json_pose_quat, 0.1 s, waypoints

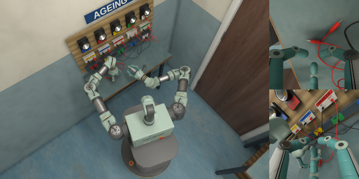R 561 -34 988, 87 50 0, 16 -28 -95, 21, tips 0 -19 146, 16 9 146, -16 9 147. L 594 102 859, 0 0 -100, 77 64 0, 29, tips 0 22 133, 20 -11 132, -20 -12 133. Base. Camera -291 160 2298, 44 -12 -89, -32 -95 -3
{"right": {"position": [0.561, -0.034, 0.988], "rotation": [0.547, -0.662, 0.250, -0.448], "gripper": 0.021, "thumb": [0.000, -0.019, 0.146], "index": [0.016, 0.009, 0.146], "middle": [-0.016, 0.009, 0.147]}, "left": {"position": [0.594, 0.102, 0.859], "rotation": [0.001, 0.425, 0.905, 0.001], "gripper": 0.029, "thumb": [0.000, 0.022, 0.133], "index": [0.020, -0.011, 0.132], "middle": [-0.020, -0.012, 0.133]}, "base": [0.000, 0.000, 0.000]}

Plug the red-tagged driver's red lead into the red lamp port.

{"right": {"position": [0.531, -0.024, 0.982], "rotation": [0.547, -0.675, 0.207, -0.451], "thumb": [0.000, -0.018, 0.146]}, "left": {"position": [0.594, 0.103, 0.859], "thumb": [0.000, 0.023, 0.132], "index": [0.019, -0.011, 0.132], "middle": [-0.020, -0.011, 0.133]}}
